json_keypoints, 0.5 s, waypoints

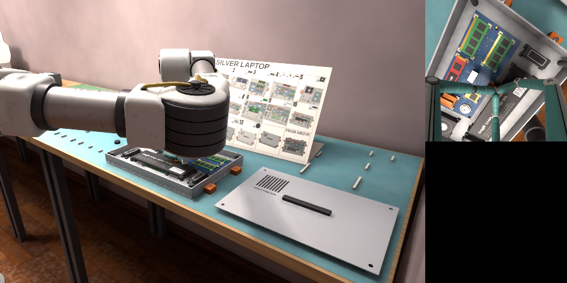R 487 -292 7, 0 0 -100, -100 1 0, 4, tips 0 -9 163, 7 4 164, -7 3 164. Base. Camera -113 -816 418, 76 52 -39, 56 -83 -1
{"arm": {"points": [486.8, -292.0, 127.0, 498.5, -291.8, 7.0, 474.7, -291.5, 7.0], "thumb": [0.0, -8.9, 162.6], "index": [7.2, 3.9, 163.5], "middle": [-7.1, 3.3, 163.5]}, "base": [0.0, 0.0, 0.000]}

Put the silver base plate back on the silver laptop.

{"arm": {"points": [484.3, -380.4, 160.2, 511.1, -380.4, 40.2, 457.5, -379.1, 40.2], "thumb": [0.0, -23.1, 167.5], "index": [20.2, 11.9, 167.5], "middle": [-20.5, 11.4, 167.2]}, "base": [0.2, -0.1, 0.000]}
